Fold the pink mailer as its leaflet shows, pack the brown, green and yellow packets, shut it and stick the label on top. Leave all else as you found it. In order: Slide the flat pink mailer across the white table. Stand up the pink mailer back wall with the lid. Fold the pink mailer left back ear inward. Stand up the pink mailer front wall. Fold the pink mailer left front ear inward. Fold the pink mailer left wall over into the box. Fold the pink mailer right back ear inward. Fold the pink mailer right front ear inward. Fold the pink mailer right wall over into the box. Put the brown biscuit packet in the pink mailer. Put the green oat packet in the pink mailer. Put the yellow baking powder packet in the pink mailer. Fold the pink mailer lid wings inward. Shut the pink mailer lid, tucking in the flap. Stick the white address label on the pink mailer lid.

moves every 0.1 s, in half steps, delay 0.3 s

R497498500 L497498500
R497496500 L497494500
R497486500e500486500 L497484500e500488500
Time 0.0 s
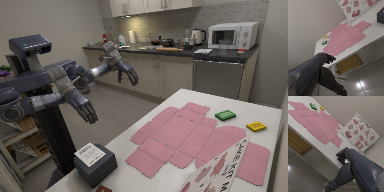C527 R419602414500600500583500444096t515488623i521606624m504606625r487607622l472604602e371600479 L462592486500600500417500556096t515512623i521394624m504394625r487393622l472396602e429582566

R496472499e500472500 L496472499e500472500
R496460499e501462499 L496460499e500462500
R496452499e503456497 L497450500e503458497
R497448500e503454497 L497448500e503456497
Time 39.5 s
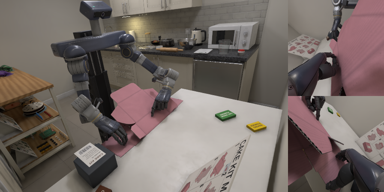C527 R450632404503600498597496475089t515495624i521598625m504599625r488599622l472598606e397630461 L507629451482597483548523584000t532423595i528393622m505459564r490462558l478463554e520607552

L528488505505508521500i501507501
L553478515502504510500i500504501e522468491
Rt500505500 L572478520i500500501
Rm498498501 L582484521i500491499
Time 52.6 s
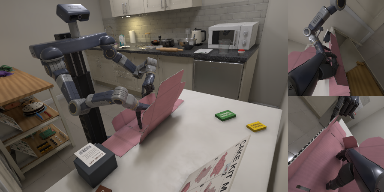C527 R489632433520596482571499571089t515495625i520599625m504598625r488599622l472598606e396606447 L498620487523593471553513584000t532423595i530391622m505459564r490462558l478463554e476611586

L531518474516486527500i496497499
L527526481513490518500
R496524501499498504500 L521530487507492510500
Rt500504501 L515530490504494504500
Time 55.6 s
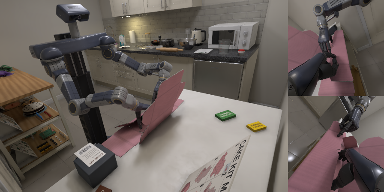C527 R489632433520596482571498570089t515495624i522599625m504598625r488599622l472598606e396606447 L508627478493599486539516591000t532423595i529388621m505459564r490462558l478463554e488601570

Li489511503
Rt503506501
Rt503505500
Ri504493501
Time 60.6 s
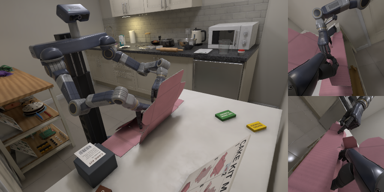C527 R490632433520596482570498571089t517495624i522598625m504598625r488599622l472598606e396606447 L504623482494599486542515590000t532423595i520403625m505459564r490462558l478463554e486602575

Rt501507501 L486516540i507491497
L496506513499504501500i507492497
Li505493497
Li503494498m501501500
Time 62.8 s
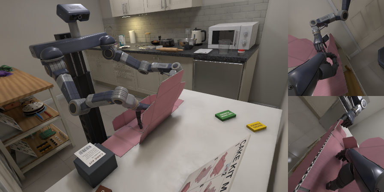C527 R490632433520596482570498571088t515495624i521598625m504598625r488599622l472598606e396606447 L519633494483597481562526574000t532423595i530391622m505460564r490462558l478463554e490597572

Rt501505502 L436492454513500490500i499498499
L433496477506498494500
Ri502495501 L455498492i500497499
L482500499i500497499
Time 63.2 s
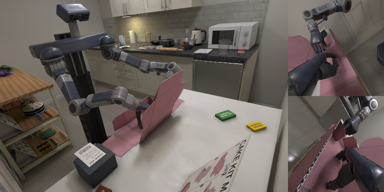C527 R489632433520596483570498571087t515496624i521598626m504598625r488599622l472598606e396606447 L512630478493599492564510576000t532423595i529392622m505460564r490462558l478463554e492592562

hold
Rt501503500i502495500 L503500500i501498499
L525490502500498500500
Ri502496500 L550478506499494499500
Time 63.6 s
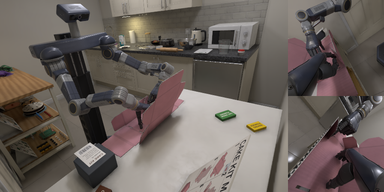C527 R489632433520596482570498571087t515496625i521598626m504598625r488599622l472598606e396606447 L504630477495600493563508577000t532423595i528390621m505460564r490462558l478463554e490595563

Rt501503500 L557470522493494496500i501500500
L554466539487496493500i501501500e510486532
L550466549484498490500i500501501e506492545
L546470547484498490500i500501501
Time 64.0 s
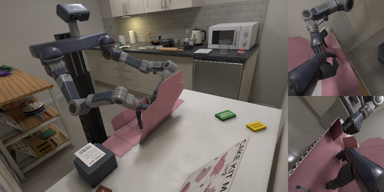C527 R489632433520596482570498571088t515496625i521598625m504598625r488599622l472598606e396606447 L511627478496600492561509579000t532423595i528389621m505460564r490462558l478463554e492593562

Ri502496502 L527482529
Rt501503501 L509494508499500499500i500501500
hold
L499500499500500500500
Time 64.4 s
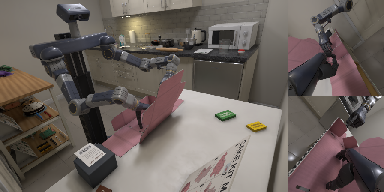C527 R489632433520596482570498571088t515495624i521598625m504598625r488599622l472598606e396606447 L522620488502598481560514579000t532423595i529389621m505460564r490462558l478463554e493592571

hold
R494518500499502504500t501502500 L499502501499500499500
R492482500502508507500 L499506510496500493500
R489442503504516510500t502501500i501496500 L497510520493498490500
R489420506506522508500t500498500i500500499 L493510527490498487500
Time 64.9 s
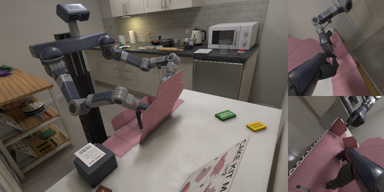C527 R489632433520596482570498571087t515496625i521598626m504598625r488599622l472598606e396606447 L522619488502598481561514578000t532423595i529390621m505460564r490462558l478463554e493592572

R486432509506526508500i499503499 L491508530488500486500
R486450506506530508500t499498500i499504499e505484489 L491508527490500487500
R486462503506534508500 L493512524490498487500
R486468503504534510500 L493512524490498487500
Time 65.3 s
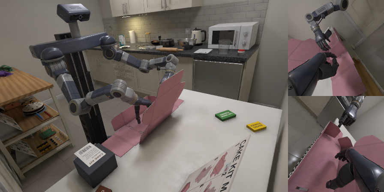C527 R488622433513598484578500563084t516497625i522594626m504598625r488599622l472598606e397603445 L523621491509597476561514578000t532423595i529390621m505460564r490462558l478463554e489597578

R486470506506532508500t500503500i499498500m500498500r500497500l500499500 L495510526490500487500
R485474507506532508500t500505501i499496501 L495510526490500487500
R480478509506534508500t500502500i500498500r500498500 L495512526490498487500e469524526
R482486510506534506500t500505500i500496500m500498500 L493512527490498487500
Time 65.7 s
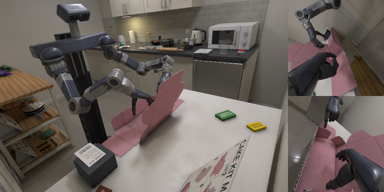C527 R485613435503599486591503542088t515495625i521598625m504598625r488599622l472598606e398601444 L522624497519593468561514578000t532423595i529390621m505460564r490462558l478463554e483604585

R482492510504532504500t500499499i500501500m500499500 L493510527490500487500
R482496510504532504500 L495512526490500487500
R480498512504534504500 L495512526490498487500
R479500513504534504500 L495512526490498487500
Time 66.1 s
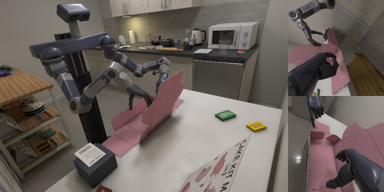C527 R481608437494599492599508514079t515501625i521594625m504596625r488596622l473593608e399602445 L521626503529587460562514577000t532423595i529390621m505460564r490462558l478463554e473611592

R479500513504534504500 L493510524488500486500
R479502513504534504500 L495512523490500487500
R479502513504534504500 L496516521490498487500
R480502512504534504500 L496518518490498487500
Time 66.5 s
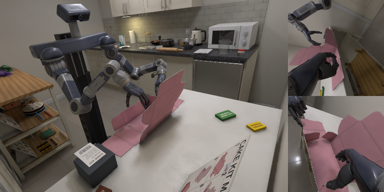C527 R477607439490599497599510492083t515498624i521596626m504595625r488596622l473593608e398604447 L521629508537581454563514576000t532423595i529390621m505460564r490462558l478463554e466616594

R482504510506532506500t500502500i500497500m500498500r500497500l499502499 L496518516490498487500
R482510510504530504500t500506501i500499500m500499500 L497520511491498489500
R483522509503526503500t500502500i500498500m500498500r500498500 L499522507491500489500
R489546506m500499500 L501524501493500490500
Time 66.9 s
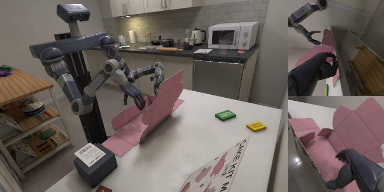C527 R472608443486599504592514463083t515498624i521596626m504595625r488596622l473593608e399606450 L521632513546571447564514576000t532423595i529390621m505460564r490462558l478463554e454623594

R496568501501504501500 L506522497494498492500
R499570499 L506520494494498492500
R500560497 L506520491493498493500
R503546494 L511512489e510496501
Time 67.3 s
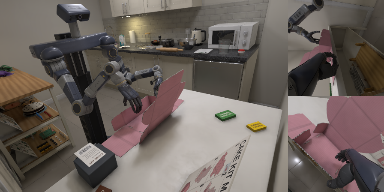C527 R470614445486599509585517450078t515501624i521594626m504594625r488594622l473592608e396610452 L521637514552564444564514575000t532423595i529390621m505460564r490462558l478463554e449626592

R506532494 L515502484
R504528496 L518498484
R504526496 L518498484
R500522497 L510498490
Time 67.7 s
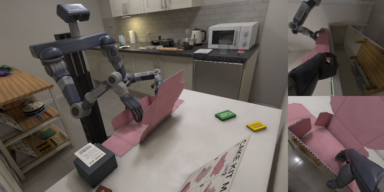C527 R470627444485598509585518450078t515500624i521593626m504593625r488594622l473592608e391616456 L524641512555560442564514575000t532423595i529390621m505460564r490462558l478463554e447626591

Rm500502500
Ri501505499m500503500
Ri501506499
Rt500501501i501507499m500504501
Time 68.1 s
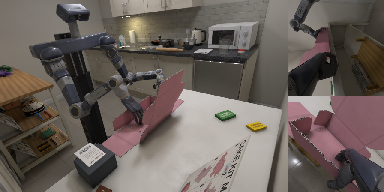C527 R472630443488599508585515450076t515500624i521590626m504591625r488594622l473592608e390616457 L527640509555560442564514575000t532423595i529390621m505460564r490462558l478463554e452624591

Ri501508499
Ri501509499m499505501 L499498499
Ri501509499 L499498496
Ri500508499m499506501
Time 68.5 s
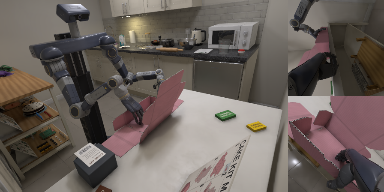C527 R472630443488599508585514450075t515500625i521589625m504591625r488594622l473592608e390617457 L527640509555560442564514575000t532423595i529390621m505460564r490462558l478463554e452625591

hold
Ri500508499m499507501
hold
Rt499501500i500507500 L500490500497500503500
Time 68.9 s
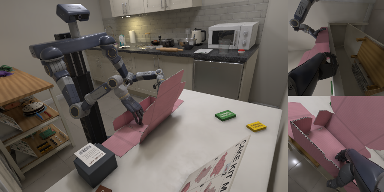C527 R472630443488599508585514450077t515500625i521593625m504591625r488594622l473592608e390617457 L527640509555560442564514575000t532423595i529390621m505460564r490462558l478463554e452625591

Rt499500500m500508502 L503470503493502510500
Rt500500499 L507464501492502520500
Rt500499499i500505499m500503501r500498500l500501500 L511474500492504528500
Rt500504500i500496500m500499500r500494500l500498501 L513476496493506533500
Rt500505501i500492501m500498500 L511470491495508534500
